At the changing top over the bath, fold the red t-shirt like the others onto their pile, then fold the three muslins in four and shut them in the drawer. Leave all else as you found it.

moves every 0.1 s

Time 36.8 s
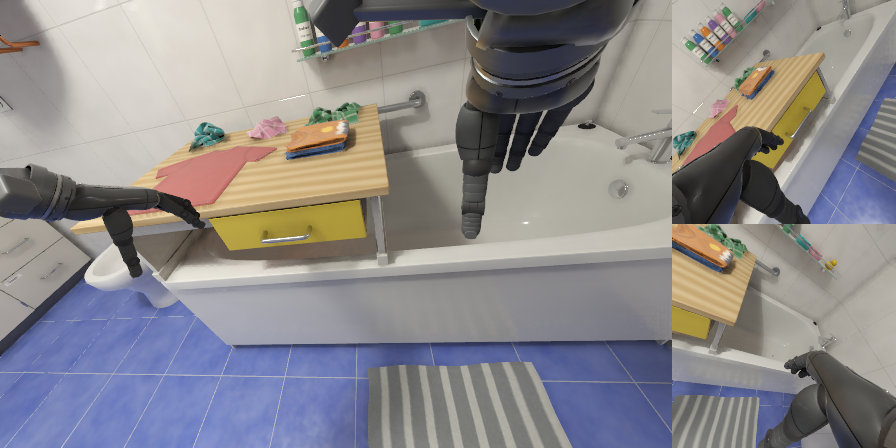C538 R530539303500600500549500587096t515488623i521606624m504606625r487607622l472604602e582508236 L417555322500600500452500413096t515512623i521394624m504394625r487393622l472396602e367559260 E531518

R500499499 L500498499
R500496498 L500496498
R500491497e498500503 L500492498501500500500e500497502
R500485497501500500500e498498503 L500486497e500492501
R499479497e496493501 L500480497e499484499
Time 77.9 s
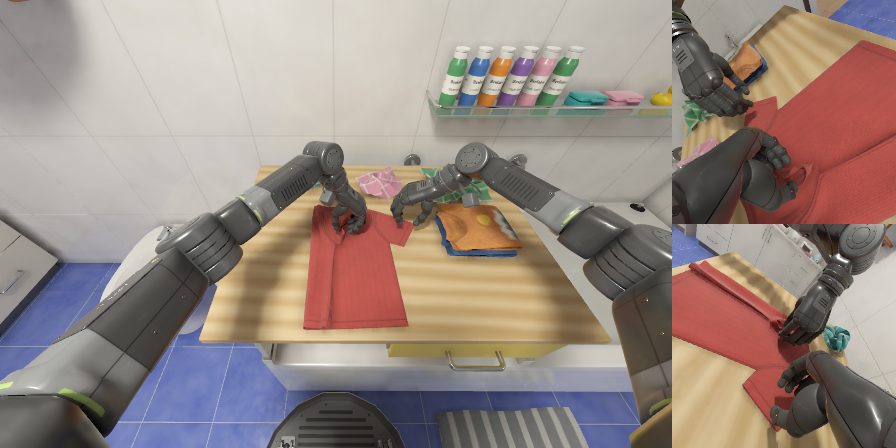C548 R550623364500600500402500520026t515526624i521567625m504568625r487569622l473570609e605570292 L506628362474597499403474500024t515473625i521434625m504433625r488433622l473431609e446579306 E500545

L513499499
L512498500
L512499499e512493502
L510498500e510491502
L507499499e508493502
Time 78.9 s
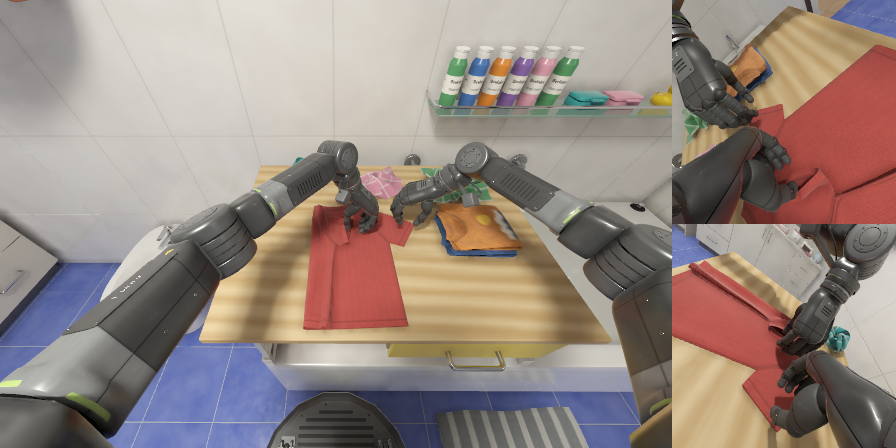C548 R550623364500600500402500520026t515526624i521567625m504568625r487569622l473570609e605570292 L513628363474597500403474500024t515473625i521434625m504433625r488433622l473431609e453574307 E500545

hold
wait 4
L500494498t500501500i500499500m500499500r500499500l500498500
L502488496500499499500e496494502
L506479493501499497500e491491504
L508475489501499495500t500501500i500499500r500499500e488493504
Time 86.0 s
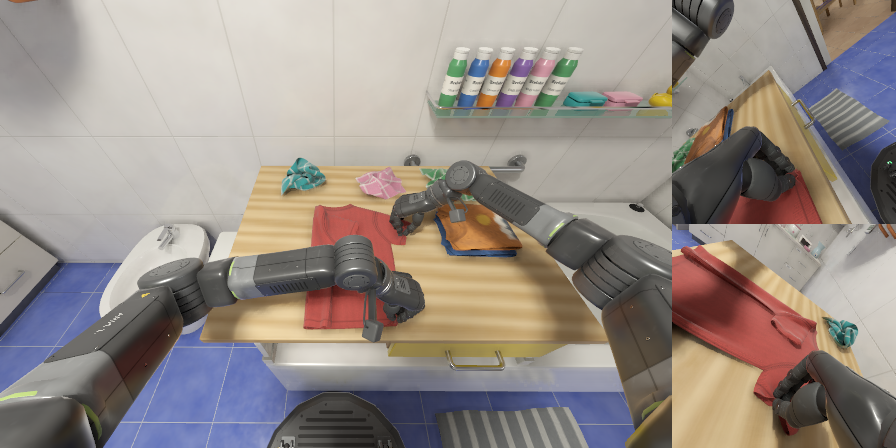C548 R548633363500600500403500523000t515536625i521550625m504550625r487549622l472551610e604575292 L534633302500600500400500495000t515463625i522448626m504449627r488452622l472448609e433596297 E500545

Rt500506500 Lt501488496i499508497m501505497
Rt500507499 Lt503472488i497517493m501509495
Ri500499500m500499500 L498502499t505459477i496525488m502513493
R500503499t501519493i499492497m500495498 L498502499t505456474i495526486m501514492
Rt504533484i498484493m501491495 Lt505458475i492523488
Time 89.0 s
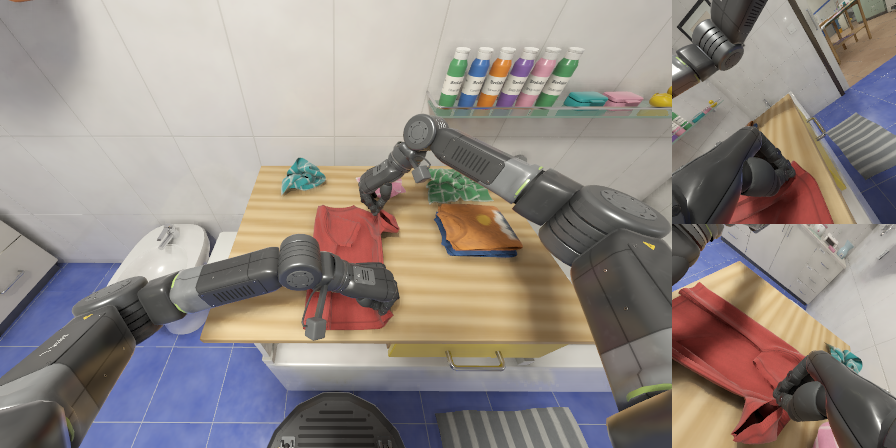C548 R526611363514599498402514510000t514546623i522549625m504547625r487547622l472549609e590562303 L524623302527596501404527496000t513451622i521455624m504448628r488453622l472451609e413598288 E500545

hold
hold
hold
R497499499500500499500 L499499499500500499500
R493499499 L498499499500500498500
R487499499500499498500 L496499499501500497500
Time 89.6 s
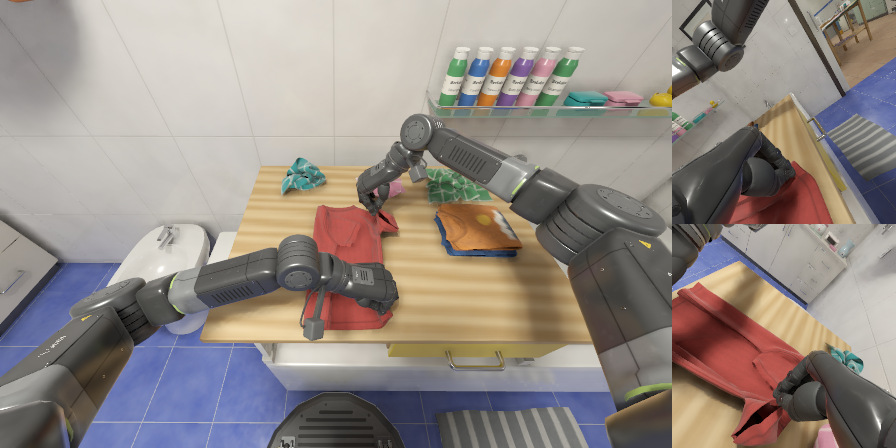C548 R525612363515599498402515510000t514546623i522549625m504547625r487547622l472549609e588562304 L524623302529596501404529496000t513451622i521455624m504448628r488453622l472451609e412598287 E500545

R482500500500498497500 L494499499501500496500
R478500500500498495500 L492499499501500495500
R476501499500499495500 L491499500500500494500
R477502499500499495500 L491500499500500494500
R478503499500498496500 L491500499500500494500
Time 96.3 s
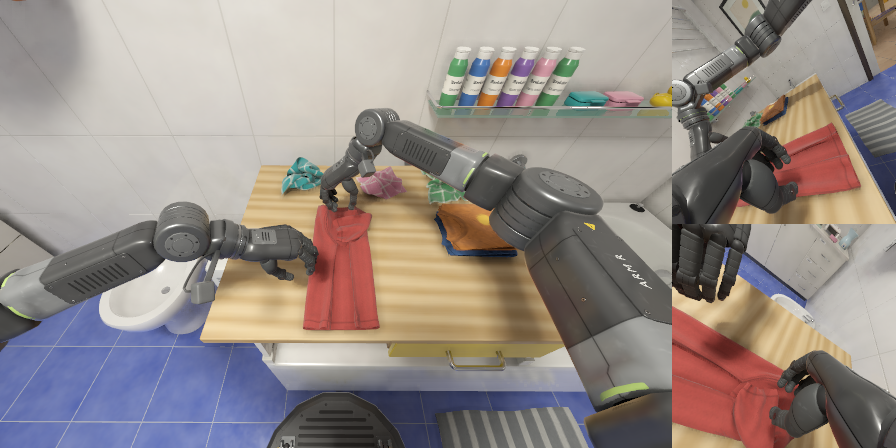C548 R505609365518598498403518514028t515525625i521568626m504569626r487568622l472571609e572559309 L479608316523597507407524471026t515474624i521433625m504433625r488432622l473430609e379577269 E500545

R512490500500503505500 L471494524498494509500
R508494499500502503500 L482497516499496505500
L491499508500498503500
R502498499
hold
hold
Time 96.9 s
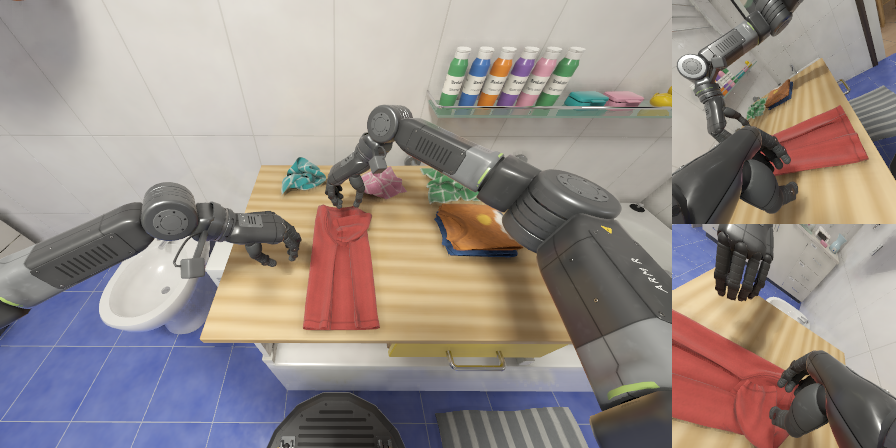C548 R508607365514599497402515516028t515525625i521568626m504569626r487568622l472571609e577559308 L472607322516598506408517466026t515474624i521433625m504433625r488432622l473430609e377573269 E500545

R509499500
R518500502500499499500
R529502504500499498500
R536505505500499498500
R538508506500498497500
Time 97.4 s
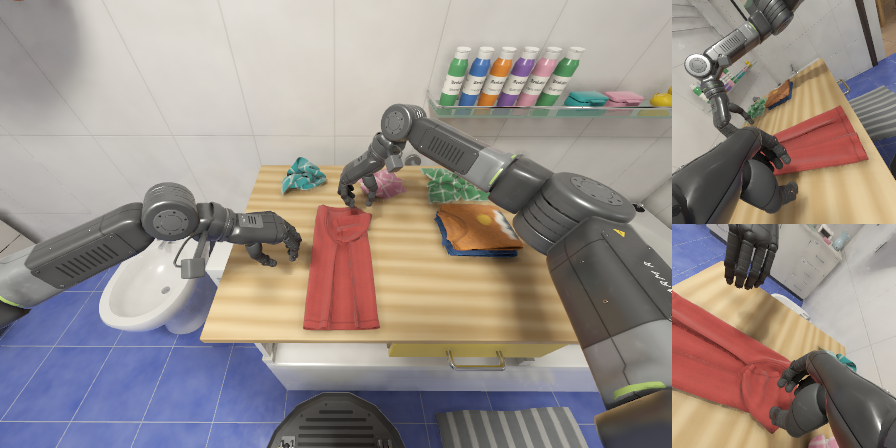C548 R518608367516599498403517515028t515525625i521568626m504569626r487568622l472571609e582560307 L472607322516598506408517466026t515474624i521433625m504433625r488432622l473430609e378573269 E500545

R536511506500498497500
R531515506500498496500
R528519505499497495500e502503498
R521526505499497495500e497505499
R514530505500497496500
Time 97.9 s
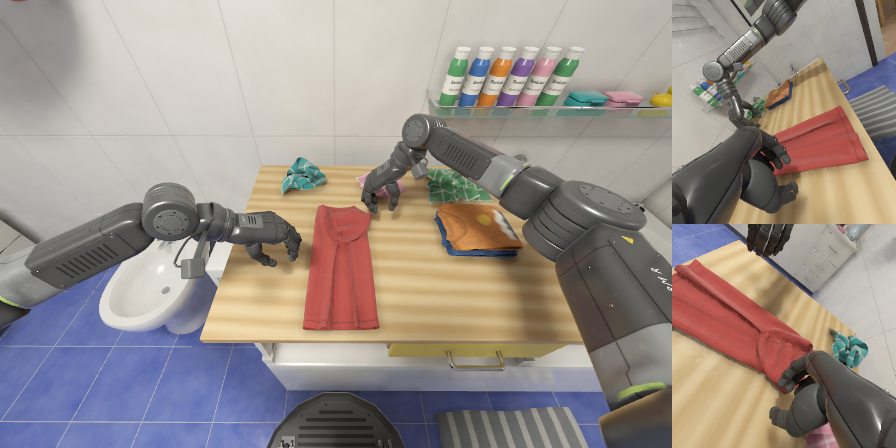C548 R533617370523597498403524511028t515525625i521568626m504569626r487568622l472571609e584562305 L472607322516598506408517466026t515474624i521433625m504433625r488432622l473430609e377574269 E500545

R506528503500497498500
R501519501
R499509500
hold
hold
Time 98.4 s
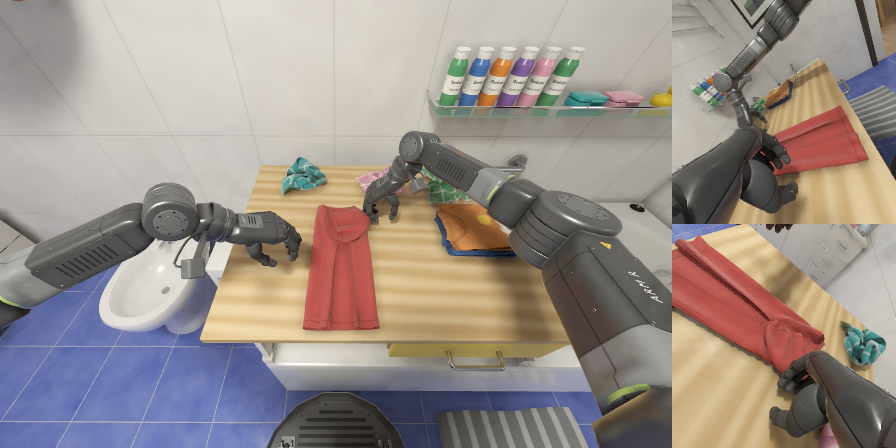C548 R534626371525597498404525508028t515525625i521568626m504569626r487568622l472571609e581566306 L472607322516598506408517466026t515474624i521433625m504433625r488432622l473430609e377573269 E500545

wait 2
R499498499
R496498499
R492498499
R488499500
R486499500
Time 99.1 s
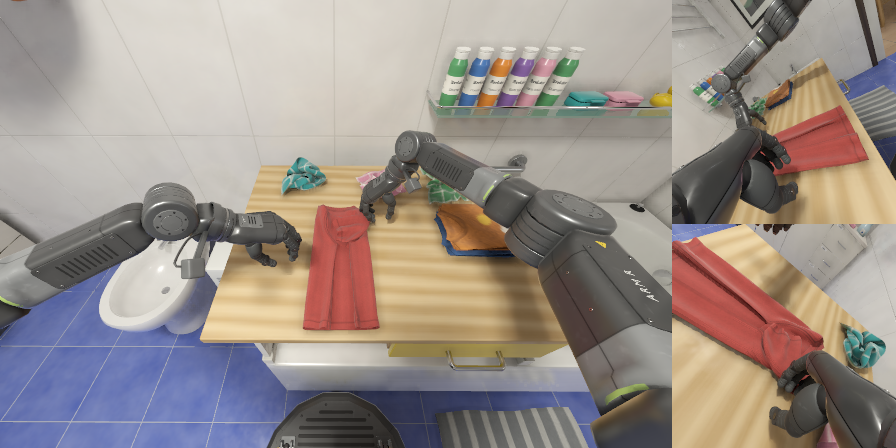C548 R531626371525597498404525508028t515525625i521568626m504569626r487568622l472571609e579566306 L472607322516598506408517466026t515474624i521433625m504433625r488432622l473430609e377573269 E500545

R486498500
R486498500
R486498500
R486499500
R487498500
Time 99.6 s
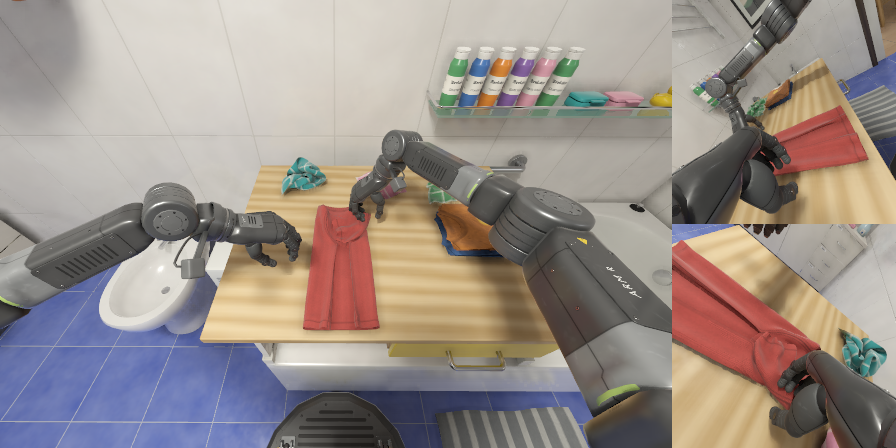C548 R524626372525597498404525508028t515525625i521568626m504569626r487568622l472571609e574566308 L472607322516598506408517466026t515474624i521433625m504433625r488432622l473430609e377573269 E500545

R486498500
R487498500
R490499500
R494499500
hold
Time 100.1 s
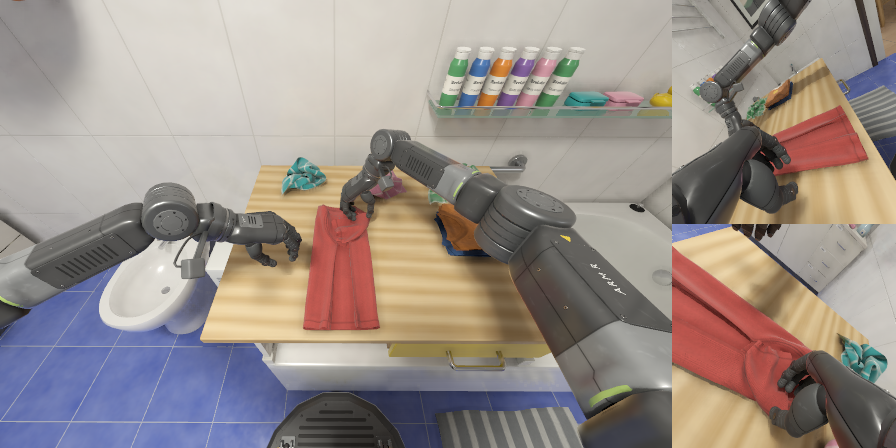C548 R518626372525597498404525508028t515525625i521568626m504569626r487568622l472571609e569566309 L472607322516598506408517466026t515474624i521433625m504433625r488432622l473430609e378573269 E500545

hold
hold
R501500499
R501502498
R500505498
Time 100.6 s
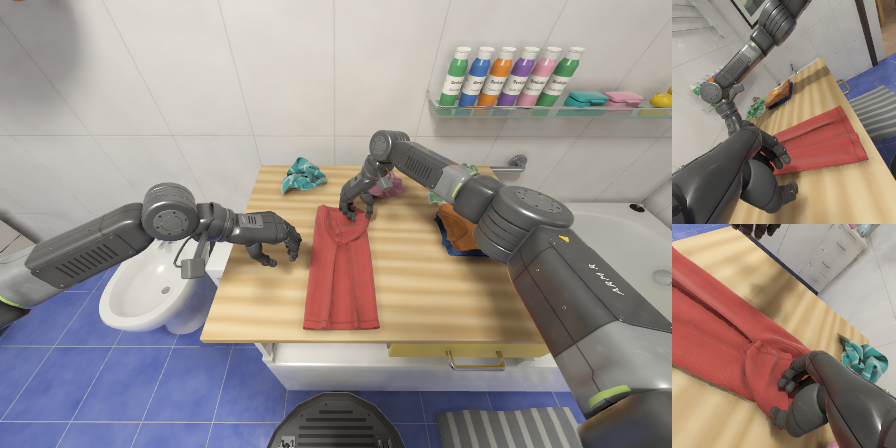C548 R518627372525597498404525508028t515525625i521568626m504569626r487568622l472571609e568567309 L472607322516598506408517466026t515474624i521433625m504433625r488432622l473430609e378573269 E500545

R499505498
R498503499
R497500499
R495499499
R493499499
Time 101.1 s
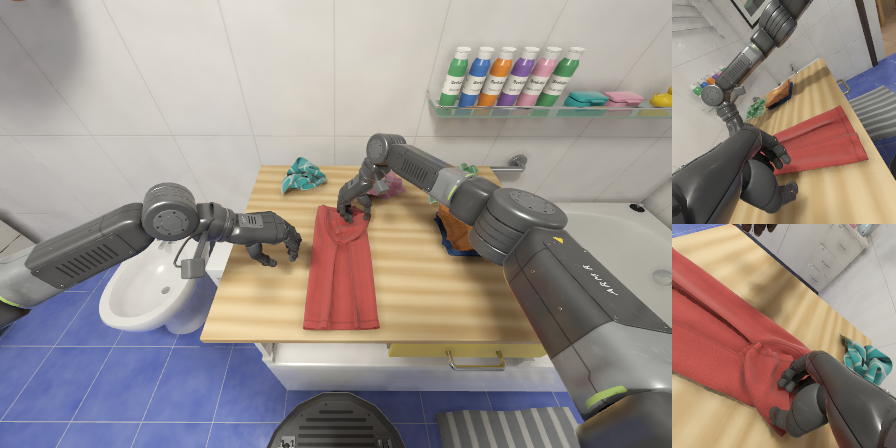C548 R516628372525597498404525508028t515525625i521568626m504569626r487568622l472571609e567567309 L472607322516598506408517466026t515474624i521433625m504433625r488432622l473430609e377573269 E500545

R492499500
R491498500
R490498500
R489499500e488496502
R492499500
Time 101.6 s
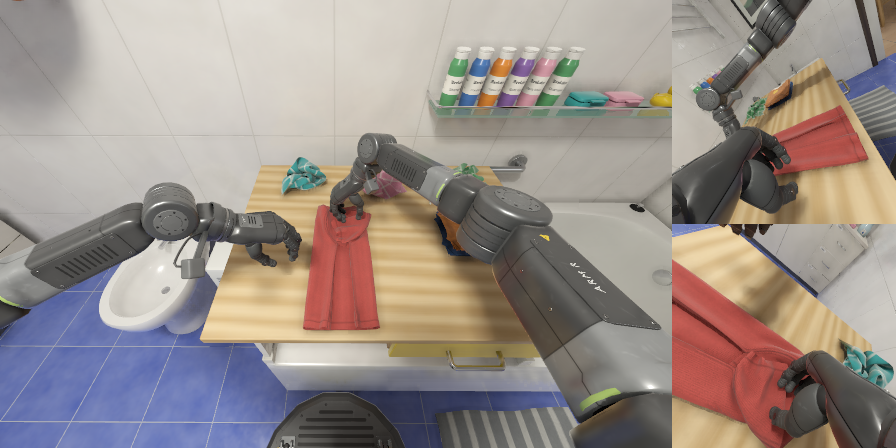C548 R510628373525597498404525508028t515525625i521568626m504569626r487568622l472571609e562567309 L472607322516598506408517466026t515474624i521433625m504433625r488432622l473430609e378573269 E500545

R494498500
R498499499
hold
hold
R502495498500500501500t500497500i500503500m500502500r500503500l500503500 L502499498500499500500t500504500i500496500m500496500r500496500l500497500
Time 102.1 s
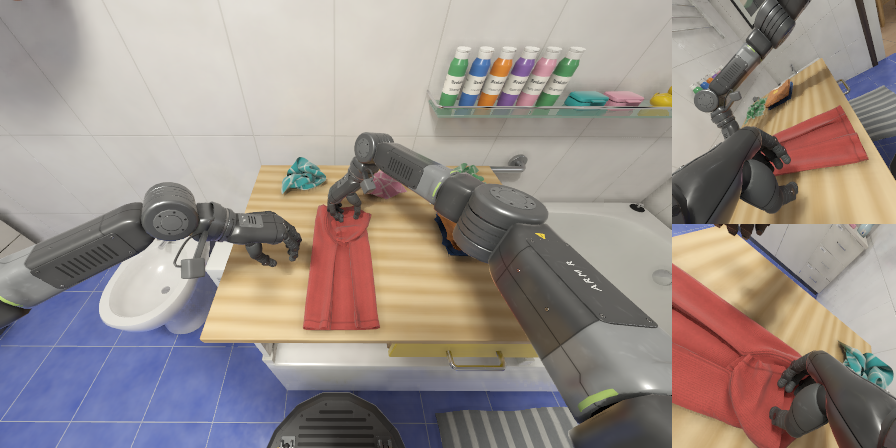C548 R509628373525597498404525508028t515525625i521568626m504569626r487568622l472571609e560566309 L472607322516598506408517466026t515474624i521433625m504433625r488432622l473430609e378573269 E500545

R502489498500501502500 L502499497
R504480496501502504500m500502500 L503500495500498501500
R505475492501503505500 L504501493499496502500
R508475488501506506500 L506502491499495502500
R509480482501508507500 L506504489499494502500
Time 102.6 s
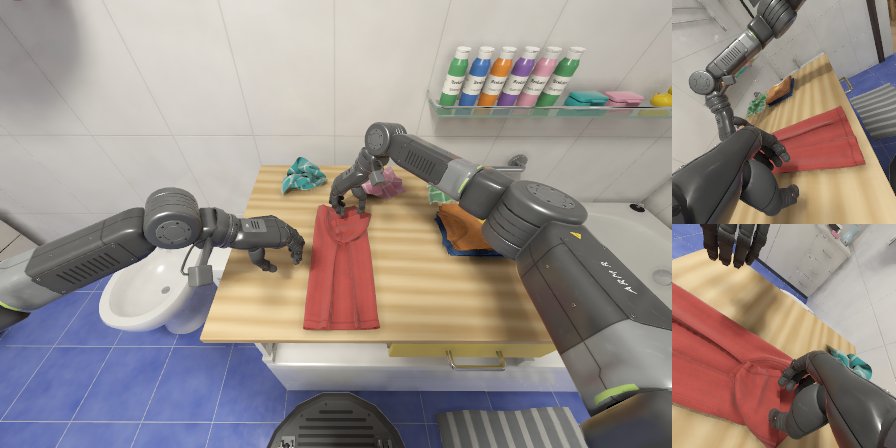C548 R511619370519598498403519513033t515522625i521571626m504571626r487571622l472574609e571564309 L473608320514599506409515461034t515478624i521429625m504429625r488428622l473427609e378574269 E500545

R512485473501510507500 L506505488499494503500
R513488464501511506500e551499483 L507505488499494503500
R514490458501511505500e551497479 L508506488499494502500
R514491453501510505500e549498476 L508507487498494502500
R513494450501510506500e546500473 L507507488498494503500
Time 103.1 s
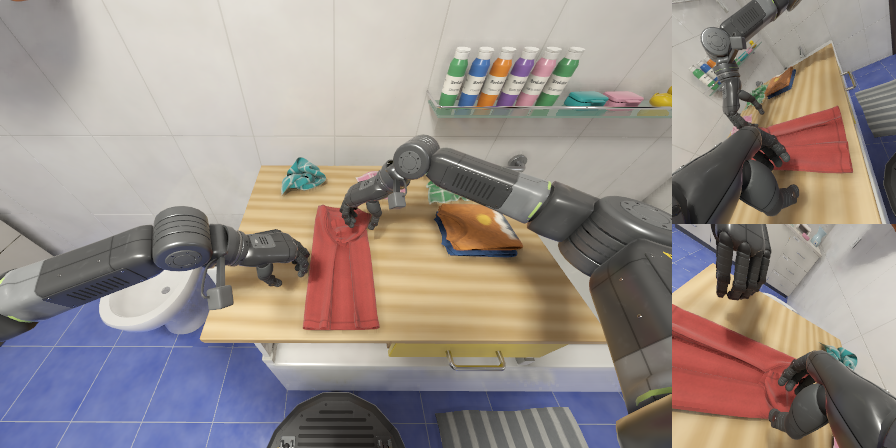C548 R517613350507600499406507533034t515522625i521571626m504571626r487571622l472574609e596564300 L476612313509599505414510450034t515478624i521429625m504429625r488428622l473427609e379576270 E500545

R511495449501511506500 L507506489499494503500
R508497451501511505500 L507507488499493502500
R505498453501511504500 L508508487499493502500
R501501457500510503500 L508508487499494502500
R500505458499510501500 L508509488499494502500
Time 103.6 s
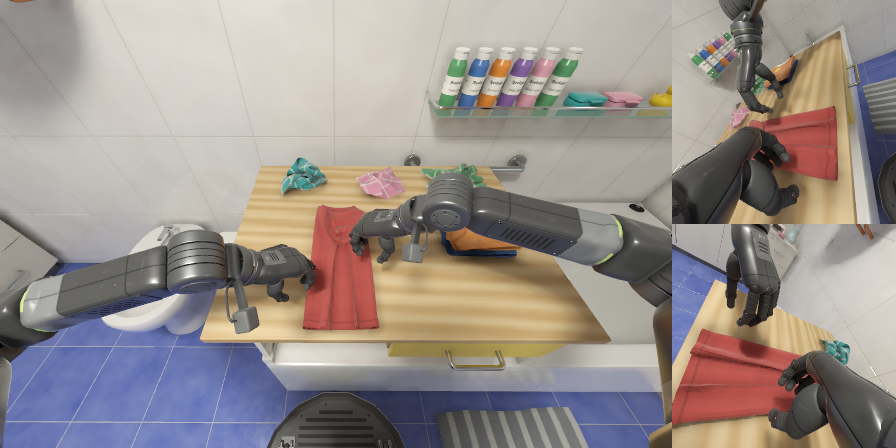C548 R520613329500600501413500549034t515522625i521571626m504571626r487571622l472574609e613565287 L479616308505600504420506441034t515478624i521429625m504429625r488428622l473427609e382581273 E500545

R500510459499510500500 L507511488498494502500
R500514459500510500500 L508511487498494502500
R500517460500510500500 L508512487499494502500
R500518462499510500500e503514492 L509512488499494502500
R500517467499509500500 L507511489499494502500
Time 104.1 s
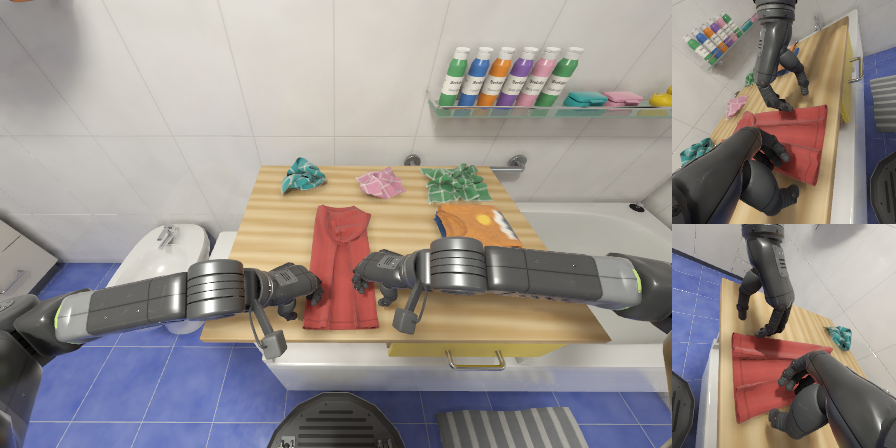C548 R520621307500600500424500565034t515522625i521571626m504571626r487571622l472574609e617571281 L484622302501600501427501431034t515478624i521429625m504429625r488428622l473427609e387588275 E500545

R500515474500507500500 L506509492499495501500
R500511481500505500500 L504506494499497501500e506505503
R500507488 L502504496
R500503495500501499500 L501501498
L501500499500500500500
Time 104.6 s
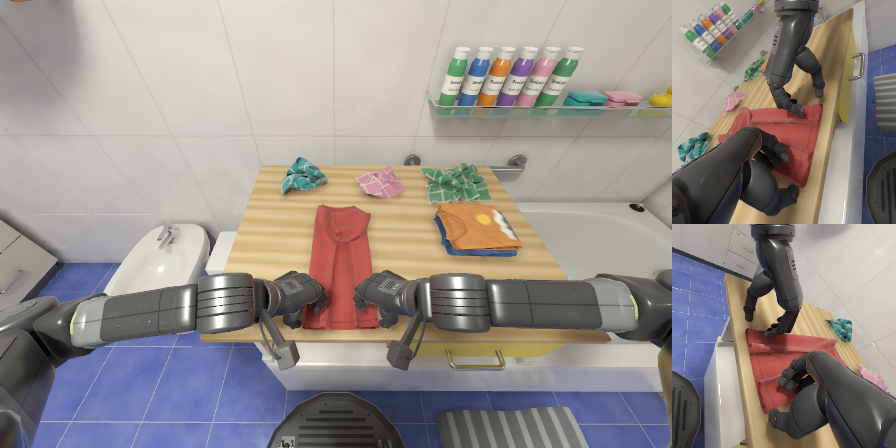C548 R520625300500600500428500570034t515522625i521571626m504571626r487571622l472574609e617576279 L485625299500600500430500429034t515478624i521429625m504429625r488428622l473427609e390591276 E500545

R499499500500500500500
R500499500 L500499500
hold
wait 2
R499500500 L499500500
hold
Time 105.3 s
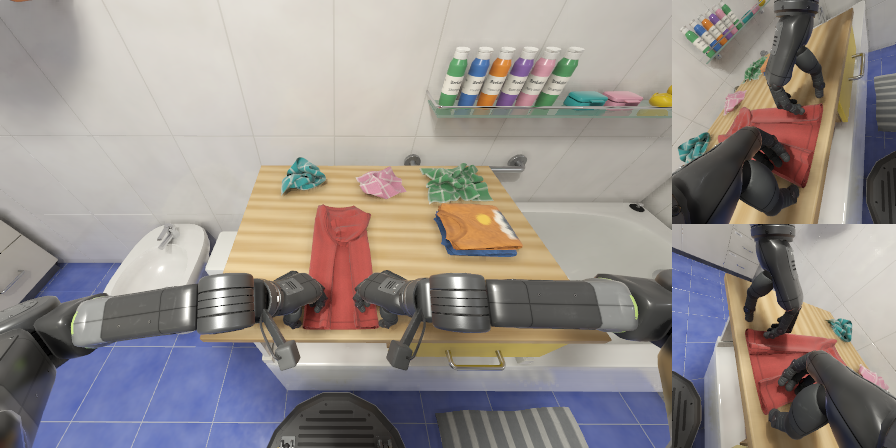C548 R520625300500600500428500570034t515522625i521571626m504571626r487571622l472574609e616576279 L485625299500600500430500429034t515478624i521429625m504429625r488428622l473427609e390591276 E500545

R499500500 L499500500
hold
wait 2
R500501499 L500501500
R500503499 L500503500
R501506500 L500506500
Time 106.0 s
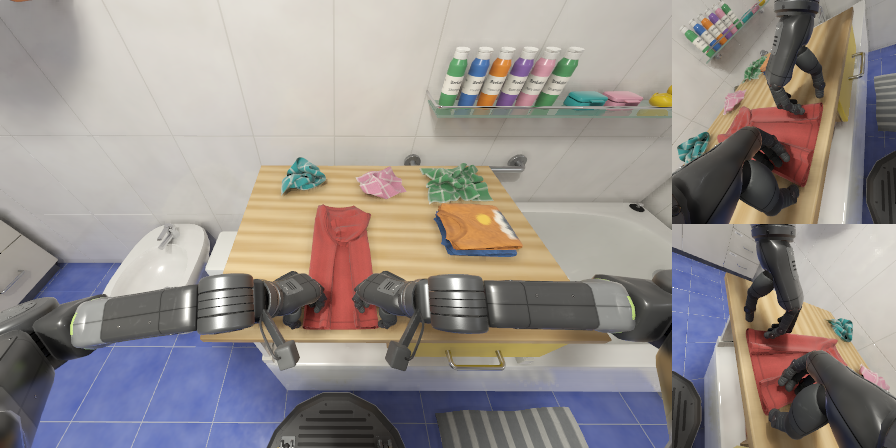C548 R519626300500600500428500570034t515522625i521571626m504571626r487571622l472574609e616577279 L485626300500600500430500429034t515478624i521429625m504429625r488428622l473427609e390591275 E500545

R501507500 L500507500
R501507500 L500508500
R501507500 L500508500
R502507500 L500506500
R501505500 L500504500
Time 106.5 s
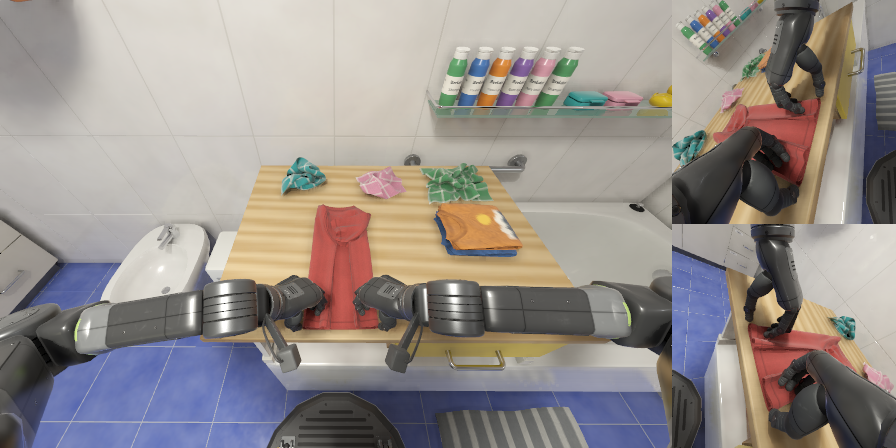C548 R520630300500600500428500570034t515522625i521571626m504571626r487571622l472574609e617579278 L485630300500600500430500429034t515478624i521429625m504429625r488428622l473427609e390593273 E500545

R501502500 L500502500
hold
hold
hold
R499500500 L500500500
R499501500 L500502500
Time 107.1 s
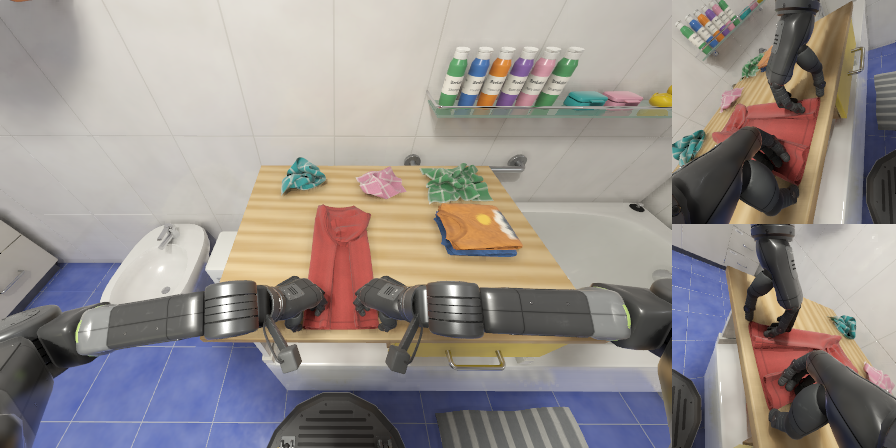C548 R520631300500600500428500570034t515522625i521571626m504571626r487571622l472574609e617579277 L485631300500600500430500429034t515478624i521429625m504429625r488428622l473427609e390593273 E500545

R500503500 L500503500
R500503499 L500503500
R500503499 L500503500
R500502500 L500503500
R500502500 L499503499
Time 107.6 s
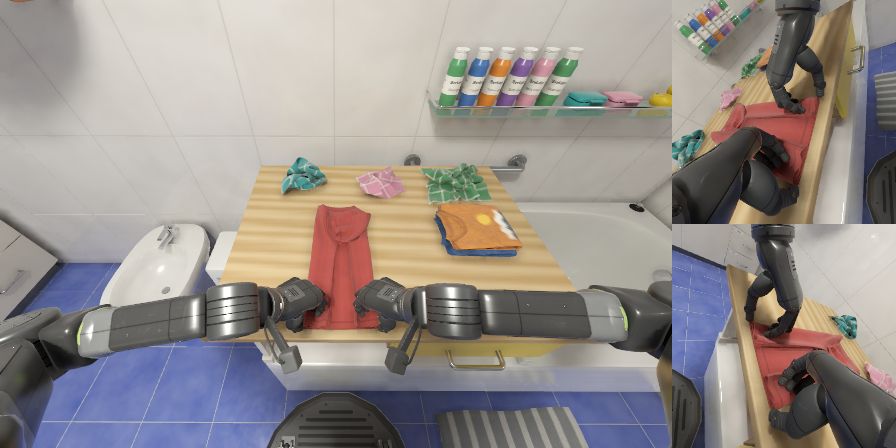C548 R520632300500600501428500570033t515522625i521571626m504571625r487571622l472574609e617580277 L485632300500600500430500429033t515478624i521430625m504429625r488428622l473427609e390594273 E500545

Rr501501500
R500502500
L500503500i500499500
Ri501501500 Li500499501
R501502500m499501500 Li500498501
Rr500499500 L499502499
Lm501498501
Ri500501500m500501500r499499500
Li500497500
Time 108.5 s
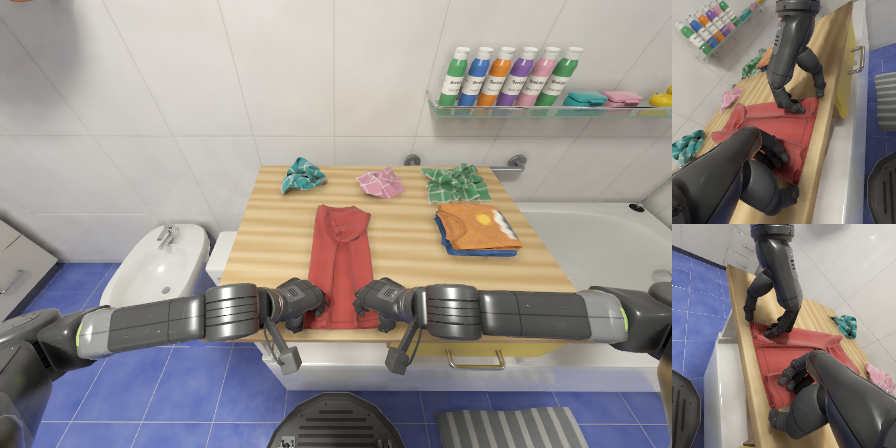C548 R520632300500600501428499570034t515522625i521571625m504571625r487572622l472574609e617580277 L485632300501600501430501429034t515478624i521429625m505429625r488428622l473427609e390594272 E500545

hold
R500502500t500503500i500499501m500499501r500497500l500497500 Lt500498500i500502500m500502501r500503500l500503500
Rt500506500i500496501m500496501r500495500l500494500 L500502501t500495500i500504500m499504500r500505500l500505500
R499503501i500496500r500495500 L501502502m499505500r500505500
R499503502t500505500i500494500m500495500r500494500l500495500 L501503502t500496500i500505500m500505500r500505500l500505500
R499503502t500505500i500493500m500495500r500494500l500495500 L501503502t500496500i500504500m500505500r500505500l500505500
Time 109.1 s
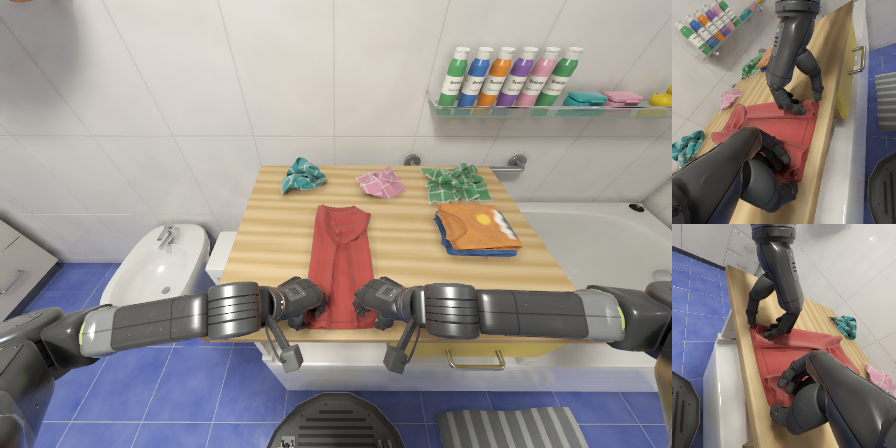C548 R519632301499600501428499570023t515528625i521566626m504566625r487565622l472567609e616580277 L486632301501600501430501429024t515473624i521434625m504434625r488434622l472433609e390594273 E500545

R499502502m500495500r500494500l500495500 L501502502i500504500m500504500r500505500
R499503502t500504500i500493500m500495500r500494500l500495500 Lt500496500i500504500m500504500r500505500l500504500
R499503502t500505500i500493499m500495500r500494500l500495500 L500503501t500496500i500504500m500504500r500505500l500504500
R499502501i500493499m500495500r500494500l500495500 L501503502t500496500i500504500m500504500r500505500l500504500
R499503501t500505500i500493500m500495500r500494500l500495500 L501502502t500496500i500504500m500504500r500506500l500504500
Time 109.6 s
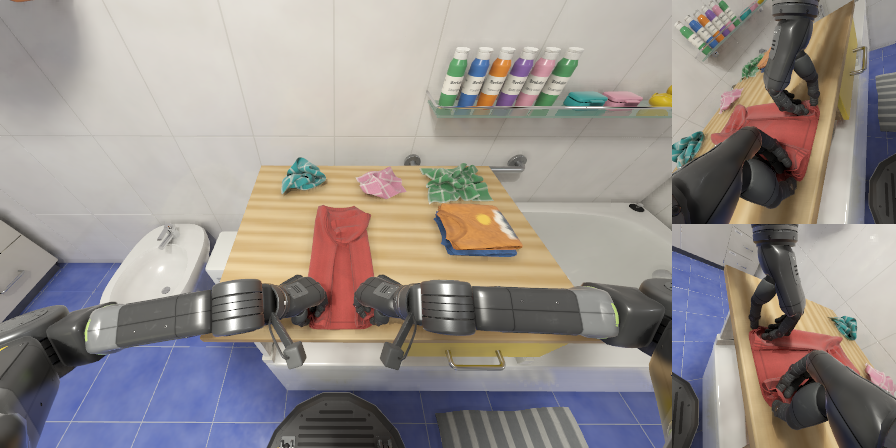C548 R519632302500600501428499570009t516534625i521558625m504559625r487557622l472560609e615580278 L487632302501600501430501429014t515468624i521439625m504440625r488441622l472439609e391594274 E500545

R499502501t499505500m500495500r500494500l500495500 L501503502t500496500i500504500m500504500r500506500l500504500
R499502502t499505500i500494500m500495500r500494500l500495500 Lt500496500i500504501m500504501r500506500l500504500
Rt500506500i500493499m500495500r500494499l501495500 L500503501t499495500i500504501m500504501r500506500l500504500
R500503501t500507499i500493498m500495500r500495499l501495500 L500503501t500495500i500504500m500504501r500506500l500504500
Rt500506499m500495500l501495500 L500503500t500494500i500507500m500505500r500505499l500505500
